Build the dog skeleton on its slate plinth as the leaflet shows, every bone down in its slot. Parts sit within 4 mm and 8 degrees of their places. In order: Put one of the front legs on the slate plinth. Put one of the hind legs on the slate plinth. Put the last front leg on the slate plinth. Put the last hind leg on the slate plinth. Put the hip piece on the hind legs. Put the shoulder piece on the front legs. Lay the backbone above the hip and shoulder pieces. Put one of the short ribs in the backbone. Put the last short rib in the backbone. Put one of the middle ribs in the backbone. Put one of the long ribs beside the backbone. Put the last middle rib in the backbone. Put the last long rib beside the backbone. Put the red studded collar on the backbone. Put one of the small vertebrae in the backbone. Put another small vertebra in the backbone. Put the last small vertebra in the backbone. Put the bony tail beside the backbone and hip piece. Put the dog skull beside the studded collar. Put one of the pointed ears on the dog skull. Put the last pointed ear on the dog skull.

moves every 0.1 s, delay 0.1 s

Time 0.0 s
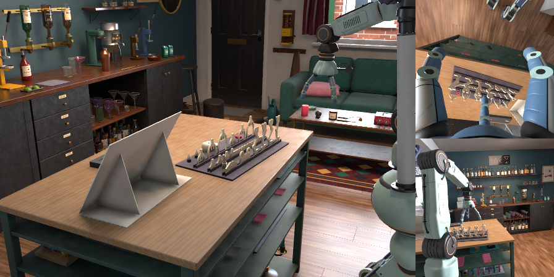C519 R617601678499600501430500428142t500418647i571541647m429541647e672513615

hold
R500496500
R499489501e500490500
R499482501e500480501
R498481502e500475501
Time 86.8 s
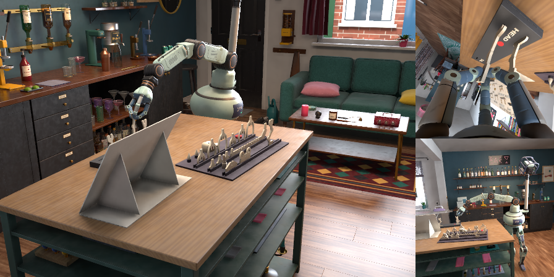C519 R415634725468571437589500454001t500488646i506504645m495504645e482573836

hold
hold
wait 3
R498500498499501499500
R496499497499501498500
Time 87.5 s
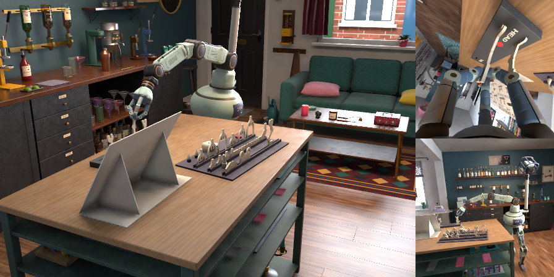C519 R415634725468571437589499454001t500488646i506504645m495504645e482574836

R496500497499501497500
R497500497499501498500
R498502498500501499500
R499503499
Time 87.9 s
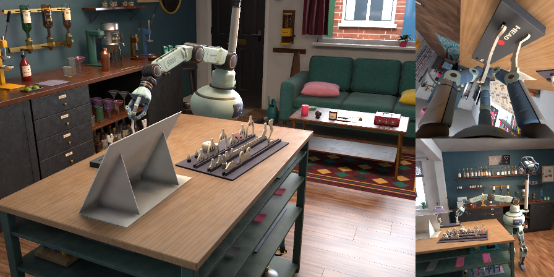C519 R414634724469571437588496453001t500488646i506504645m495504645e480578835

R500503500
R500502500
R499501501
R497501502
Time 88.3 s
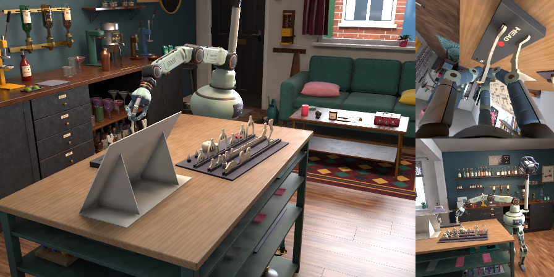C519 R413635724469571437588496453001t500488646i506504645m495504645e480579835

R497500502
R498501501
R501502499500500501500
R504504498
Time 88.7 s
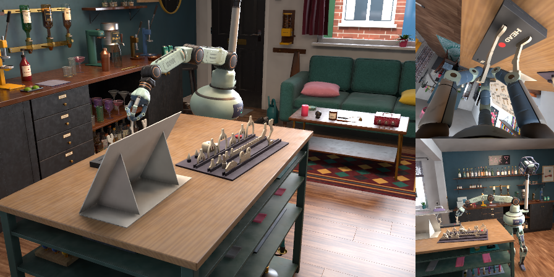C519 R413635724469571437588496453001t500488646i505504645m495504645e480579835

hold
R501504499501500500500
hold
hold
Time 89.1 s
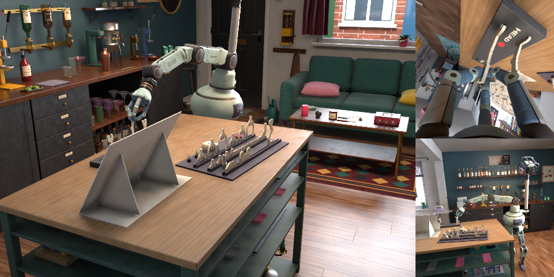C519 R413635723468571437588497453000t500488646i505504645m495504645e480579835

R501501500
R500498500
R500496500
R500494500
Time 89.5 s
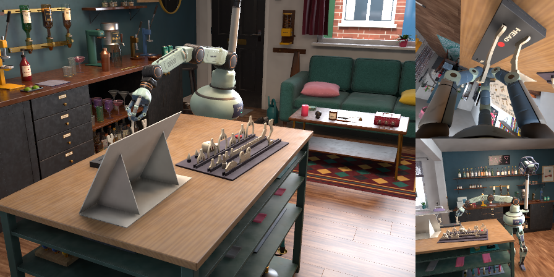C519 R414635723469571437588497453001t500488646i505504645m495504645e480579835

hold
R500498500
hold
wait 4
R505501497502500505500
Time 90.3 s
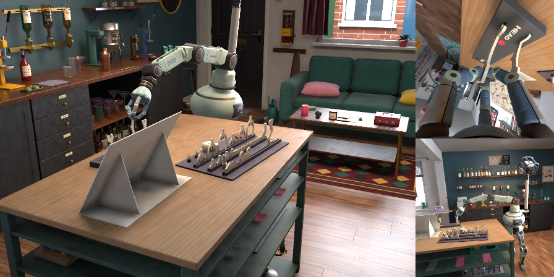C519 R414634724469571437588497453001t500488646i505504645m495504645e480578835

R509502495504500508500
R508503496503500506500
R503504499
hold
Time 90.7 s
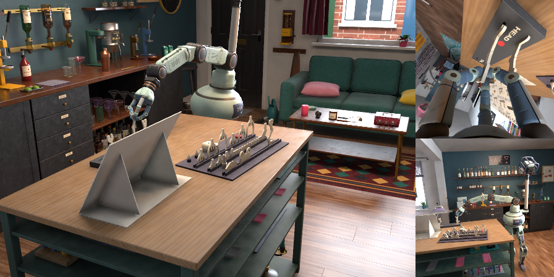C519 R416634722463571440588506453001t500488646i505504645m495504645e484577833

R500503500
R501502499
R503501499
R503500499
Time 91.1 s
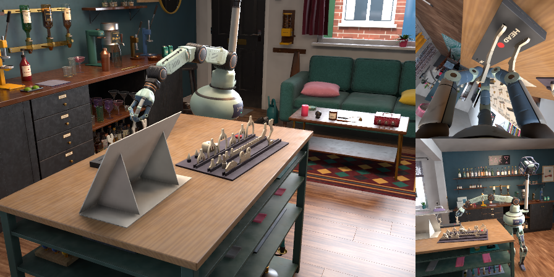C519 R416636722463571440588506453001t500488646i505504645m495504645e484578833

R502501499
R499502500500500499500
R496503502499500498500
hold
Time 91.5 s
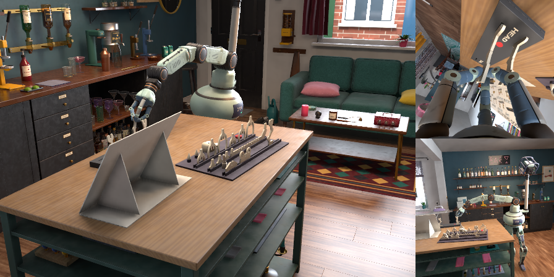C519 R417636722464571440588505453000t500488646i506504645m495504645e483578833

hold
R500500500
hold
hold
hold
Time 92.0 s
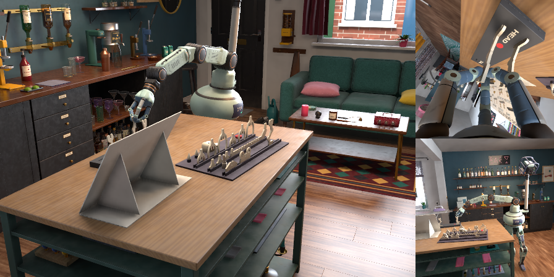C519 R416637722464571439588504453001t500488646i506504645m495504645e483578833

R499502500500500499500
R498504501499500498500
R497505502499500498500
R497505502499500498500
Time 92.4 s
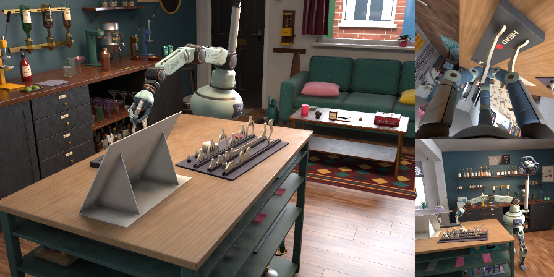C519 R415638723466571439588502453001t500488646i506504645m495504645e482579834

R498505501
hold
R500502500
hold
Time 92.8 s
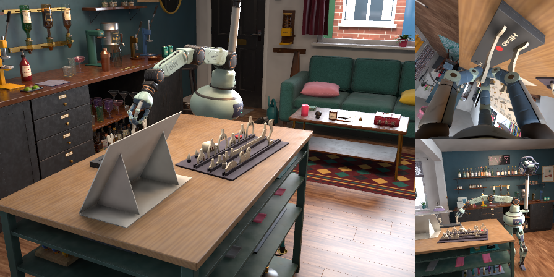C519 R415639723466571438588501453001t500488646i505504645m495504645e482580834

hold
Rt500518489i478487482m522486482
Rt500507497i492495495m508495495
Rt500499500i501500500m499500500
Rt500497500i503501500m497501500
Rt500495500i504502500m496502500
Rt500491499i509505500m490505500
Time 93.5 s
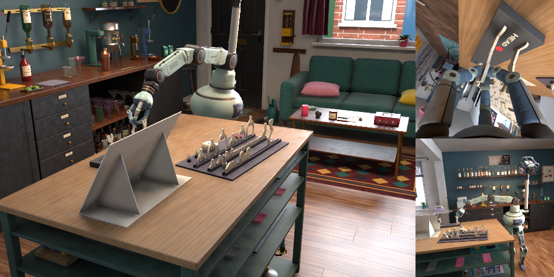C519 R415639723466571438588501453006t500485646i508505645m493505646e482580834

Rt500490500i509505501m489505501
Rt500497500i508504501
Rt500501501
hold
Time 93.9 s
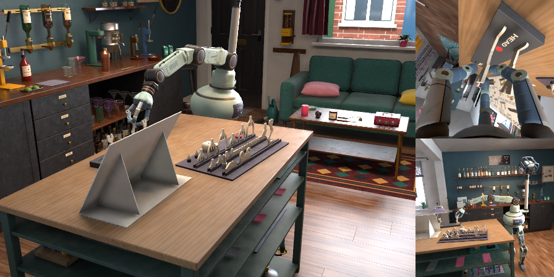C519 R415640723466571438588501453025t500476646i516510646m484510646e482580834

hold
hold
R500499500
R500496500
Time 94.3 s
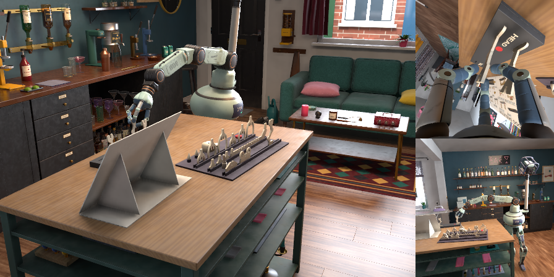C519 R415639723466571438588501453026t500479647i518511646m482511647e482580834

R500491500
R500483500
R501477500
R505474500
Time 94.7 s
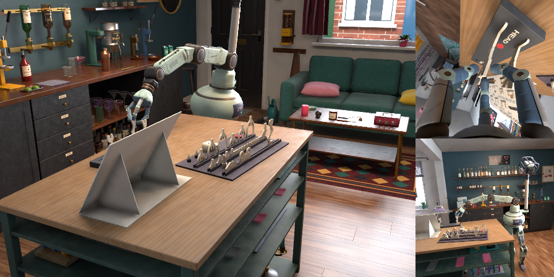C519 R415634723466571438588501453026t500479647i518511646m482511647e482577834

R511475499
R524481498499501500500
R535489498499501501500
R546495498498501501500
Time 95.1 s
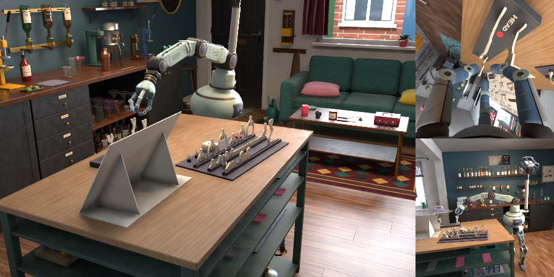C519 R422625722466570438588500452026t500479647i518511646m482511647e489565835

R551499498498501501500
R554500497499501501500
R555500497499501501500
R555500497498501501500
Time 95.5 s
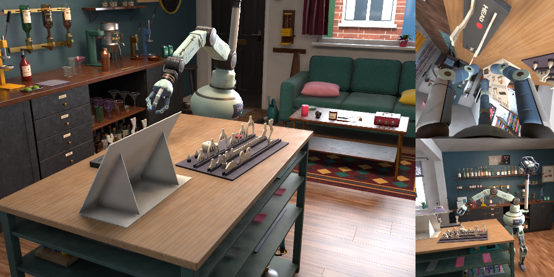C519 R444624721464568437587501451026t500479647i518511646m482511647e502552836

R554500497498501501500
R553500497499502501500
R553500497499502501500
R553500497498501501500
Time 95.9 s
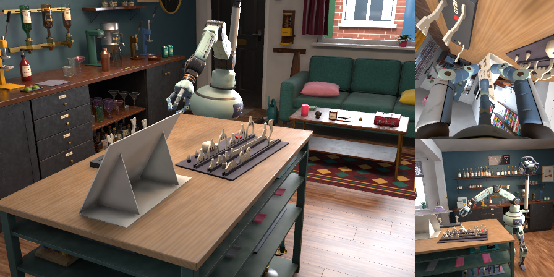C519 R468624720461566435586501449026t500479647i518511646m482511647e515547836

R554500498498501501500
R554499498498501501500
R554500497498501501500
R553500497498502501500
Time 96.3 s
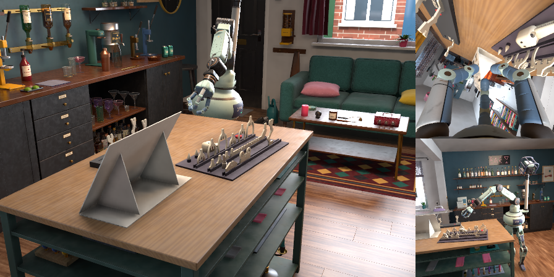C519 R491624719459563434585501448026t500479647i518511646m482511647e528545836

R554500497498502501500
R553500497498501501500
R554500497498501501500
R554500497498501501500
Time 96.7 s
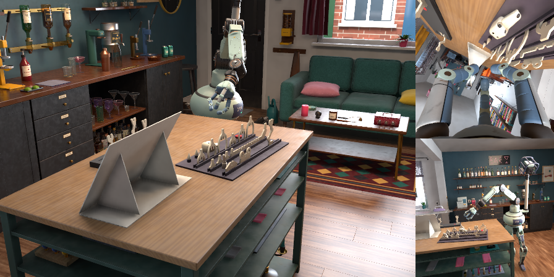C519 R514624717457560433584500446026t500479647i518511646m482511647e540547836

R554500497498501501500
R553500497498501502500
R553500497
R554501497498501501500
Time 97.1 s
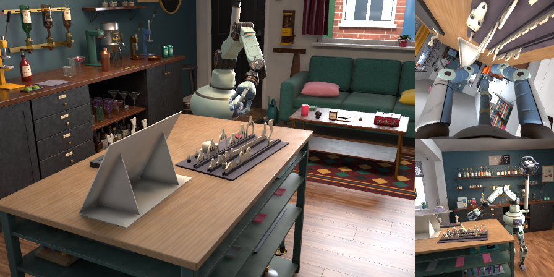C519 R537624716454558432583501445026t500479647i518511646m482511647e552553835

R554500497498501501500
R552501497498501501500
R549502497498501501500
R541506497498501501500
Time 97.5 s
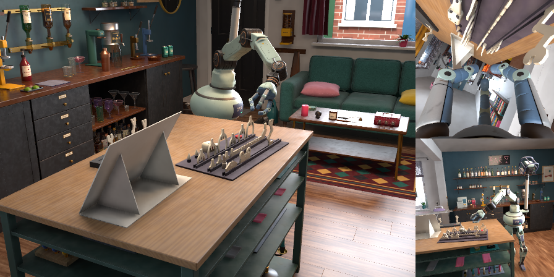C519 R560624714452555432582500443026t500479647i518511646m482511647e563563834

R530509498
R517510499
R506508499
hold
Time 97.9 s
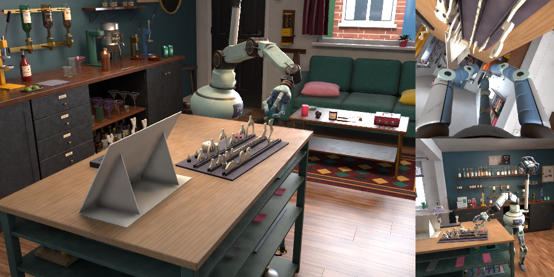C519 R572628714451554431582500442026t500479647i518511646m482511647e568572833

R500501500
hold
hold
hold
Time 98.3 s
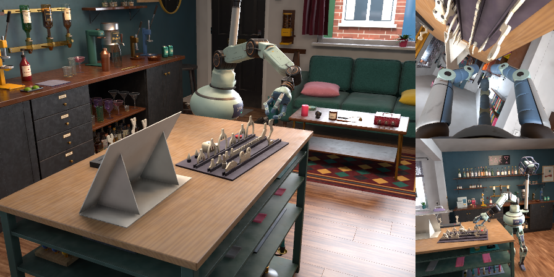C519 R572628714452554431582500443026t500479647i518511646m482511647e568572833

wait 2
R501503501
R501508503499500499500
R501514502
R501518501
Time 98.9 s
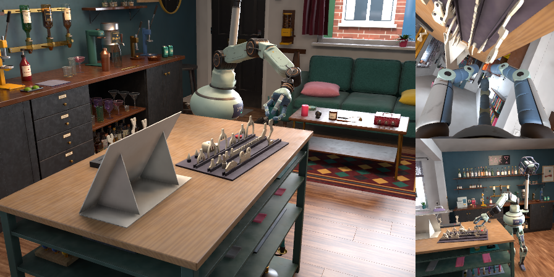C519 R572631714452554431582499443026t500479647i518511646m482511647e568572833

R501521500
R500520500
R500513500
R500507500
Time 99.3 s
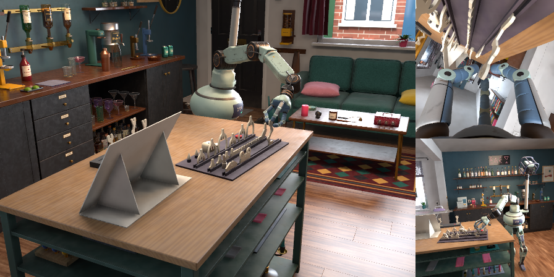C519 R572639714452554431582499442026t500479647i518511646m482511647e569575832

hold
R500501500
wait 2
Rt500505500i496498500m504497500
hold
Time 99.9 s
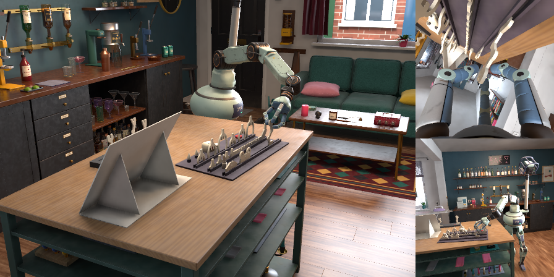C519 R572640714452554431582499443026t500479647i518511646m482511647e569576832

Rt500505500i496497500m504498500
Rt500505500i496497500m505498500
Rt500505500i496497500m505498500
Rt500505500i496498500m505497500
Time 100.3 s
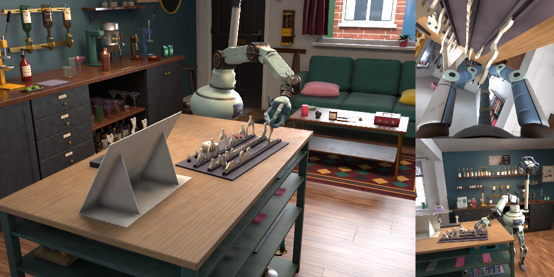C519 R572640714452554431582499443012t500487647i513507647m488508647e569576832

Rt500501500i496497500m505497500
Ri500500499m505496500
Ri501500499m506496499
Rm504497499
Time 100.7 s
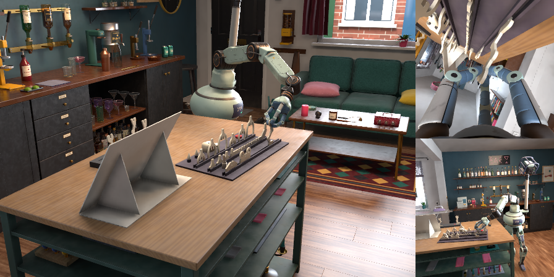C519 R572640714452554431582499443008t500486648i511507646m492505648e569576832

Rt500512494i487492493m512492491
Rt500522488i475486484m523486482
Rt500528482i469482476m529481473
Ri474483478
R500498500i474483477m527481475
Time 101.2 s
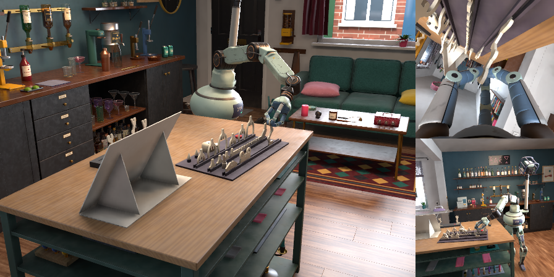C519 R572640714452554431582499442001t500489646i506505644m495505646e569577832

R500494500
R500487500m526481475
R500480500
R500472500
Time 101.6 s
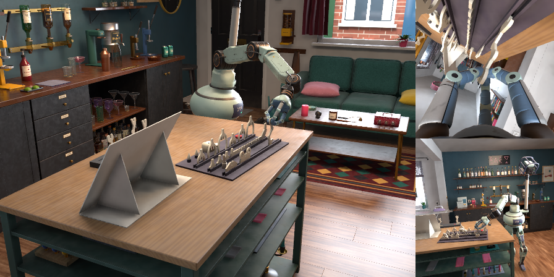C519 R572636714452554431582499443001t500489646i505505644m495505646e568573833

R500465501
R497462502
R493461505500501500500
R486467511500503500500
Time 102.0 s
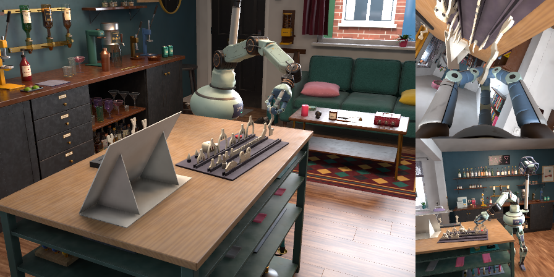C519 R571621715452554431582499443001t500489646i505505644m495505646e567564836

R476477519500504500500
R466488526500505500500m525480475
R461495531501507500500
R458499533501508500500
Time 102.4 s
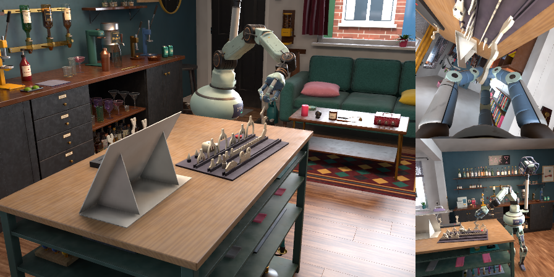C519 R560613724448554434578499438001t500489646i505505644m495505646e561548842

R457500533500507500500
R457500533500507500500
R456500534501508500500
R457501534501508500500
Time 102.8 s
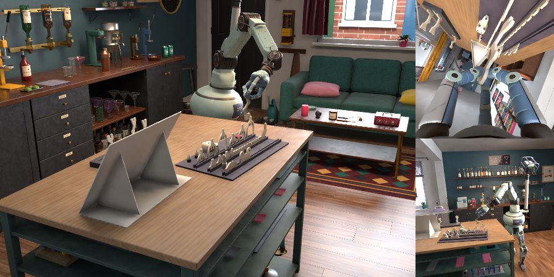C519 R541613739442554439571498430001t500489646i505505644m495505646e554535850

R457501533501508500500
R457500534501508500500t501526483m525479476
R457500534500508501500
R457500533500508501500
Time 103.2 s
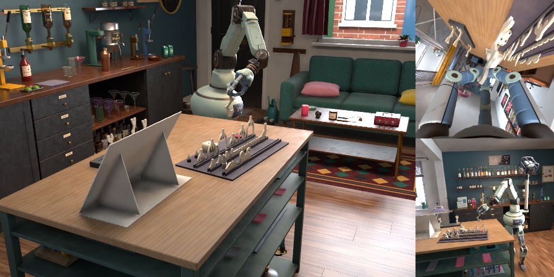C519 R522613754436554446563499423001t500489646i505505644m495505646e548527857

R457500532501508500500
R457500533501507500500
R458501533500507500500
R458501533500508500500
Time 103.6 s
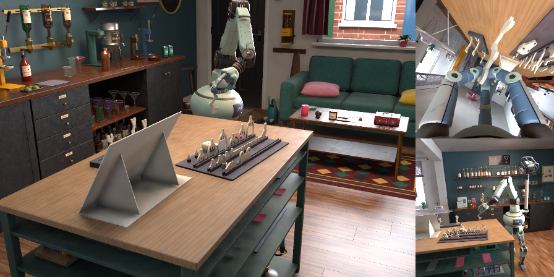C519 R506613767431554453556499417001t500489646i505505644m495505646e543522862

R457500533500508500500
R456500534501508500500
R457500534501507500500t501526483m524478476
R458500533500507500500
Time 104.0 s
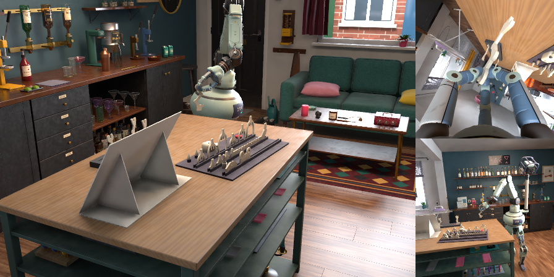C519 R485613784426555461546499411001t500489646i505505644m495504646e535516869

R457501533500508500500
R457501533500508500500
R457500534500507501500
R457500534500507501500
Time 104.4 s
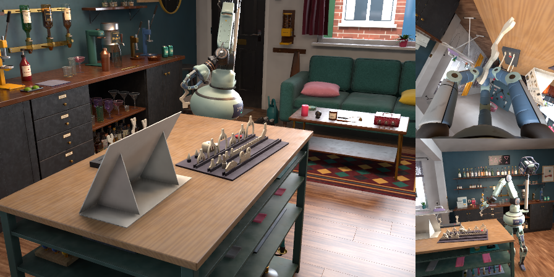C519 R466614798422555469536499407001t500489646i505505644m495504646e529514873

R457500534501508500500
R458501533501508500500t501526482m524478476
R458500532500507500500
R457500533500507500500t501526482
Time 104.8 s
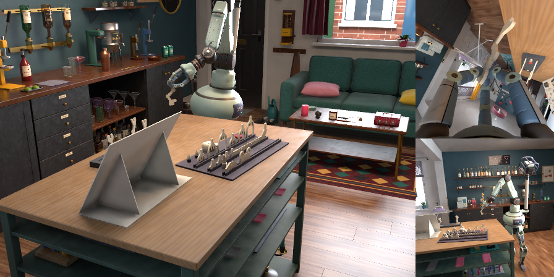C519 R447614813419555478526499403001t500489646i505505644m495504646e522512877

R456500534500507500500t501526482m523478476
R457501533500507500500t501526482
R457501533500508500500t501526483
R457500533500508501500t501526483
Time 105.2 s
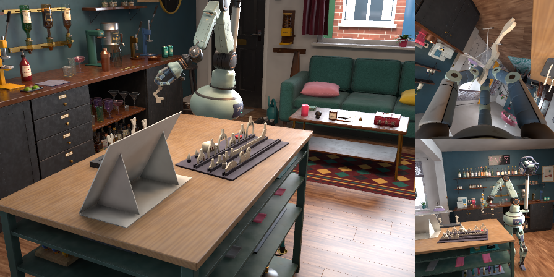C519 R428614828418555486516499401001t500489646i505505644m494504646e514512879

R458500533501507501500t501527483
R457500533501507500500t501527483
R457501533500507500500t501527483
R457501533500507500500t501527482m523478477
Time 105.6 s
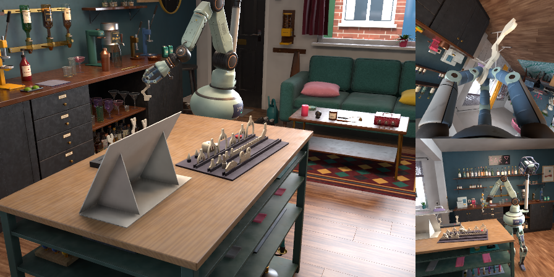C519 R409614843417555495505499400001t500488646i505505644m494504646e504514881

R458500533500507501500t501527482
R457500533500508501500t501527482
R457500533500508500500t501527482
R458500533500507500500t502527482
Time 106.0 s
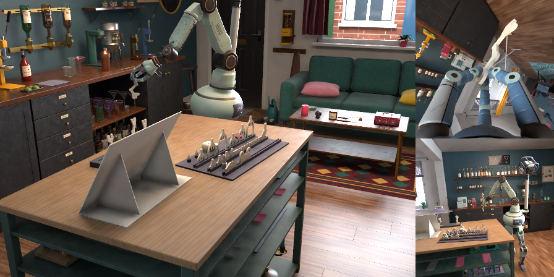C519 R393614856416555503496499400001t500488646i504504644m494503646e496516883

R457500533500507500500t502527482
R457501533500507500500t502527482
R458501533500507501500t502527482
R458500533501507501500t502527482
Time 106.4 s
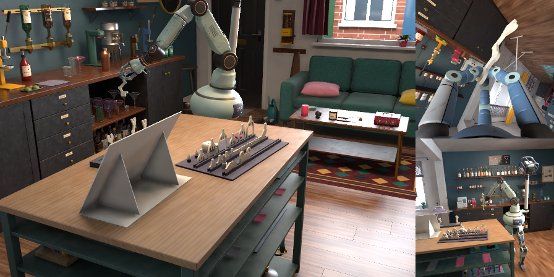C519 R374615871418556512485499401001t500488646i504505644m494503646e484520886

R456500533501507500500t502527482
R456501533500507500500t502527482
R457501533500507500500t502527482
R458500532500507501500t502527482
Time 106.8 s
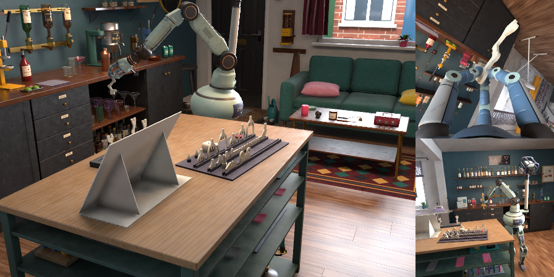C519 R353615888420555522473500404001t500488646i504505644m494503646e469529891

R458500532500507501500t502527482
R456500533500507500500t502527482
R456500532500507500500t502527482
R458502532500507501500t502527482
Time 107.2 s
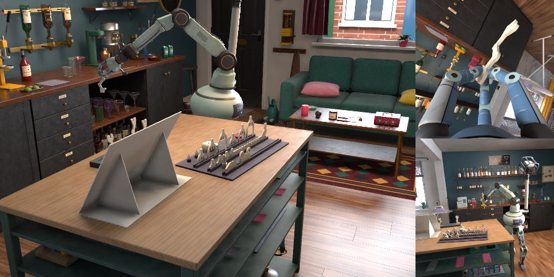C519 R337615901422555529465500406000t500488646i504505644m494503646e459537895

R459504531501507501500t502527482
R465508525501505500500t502527482
R474516519500504500500t502527482
R485519511t502527482
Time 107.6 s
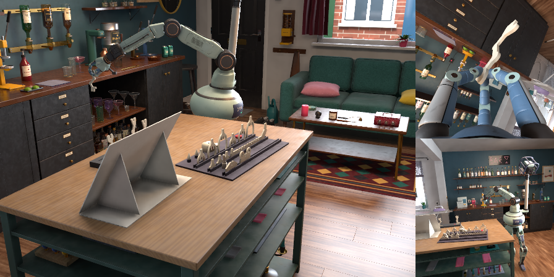C519 R320617914425556537456500410000t500488646i504505644m494503646e447552900

R494517504500501501500t502527482
R498511500t502527482
Rt502527482
R500501500t502527482m523478478
